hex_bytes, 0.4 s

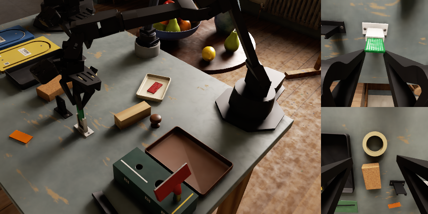R -235 498 881, 3 100 4, 79 0 -62, 66. L -198 538 622, -12 98 -13, 72 -1 -69, 27. Camera 641, 3 65 76, 100 -5 0

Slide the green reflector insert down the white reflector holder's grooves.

8008018008008008000008197FC8AF8047F8809A20
